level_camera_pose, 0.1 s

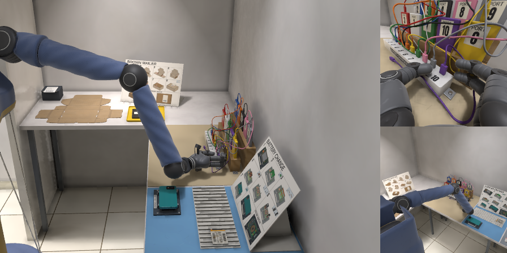R 167 956 1754, 73 12 67, 68 -13 -72, 46, tips 0 -35 159, 15 33 160, -15 34 160. Base. Camera 1012, 1 42 91, 100 -3 0
R542739688573512567568487428046t500500500i500500500m500500500 B500500500

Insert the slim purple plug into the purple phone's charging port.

R541739688573512567568487428047t500501500
